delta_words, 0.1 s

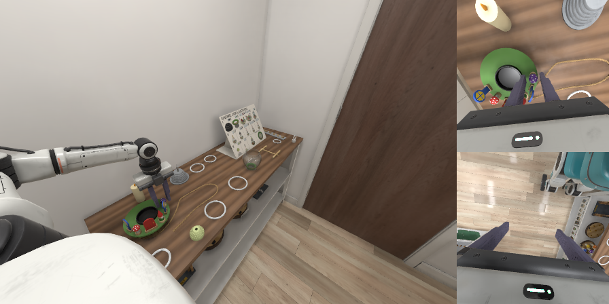R 378 213 -113, 0 100 0, -77 0 64, 128. L -279 519 439, 0 100 0, 71 0 70, 37. Base. Head 40 32. Camera 589, 0 53 85, 100 0 0

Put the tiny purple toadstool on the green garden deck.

L up 7 B500500500 E500500
